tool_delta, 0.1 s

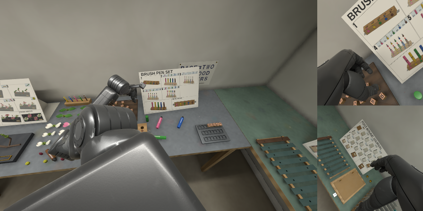R 604 190 -172, 0 100 0, 84 0 55, 96, tips 15 -12 123, 21 106 124, 4 106 125, -13 107 122, -28 104 102. L -148 505 505, 7 100 1, -1 1 -100, 15, tips 15 -26 124, 15 -68 126, 7 -43 74, -10 -40 66, -22 -39 60. Base. Head 57 48. Camera 670, 0 75 66, 100 0 0

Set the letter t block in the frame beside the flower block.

R500500500500500500500 L428502495500498501500t500501500i500500500m500500500r500500500l500500500 B500500500
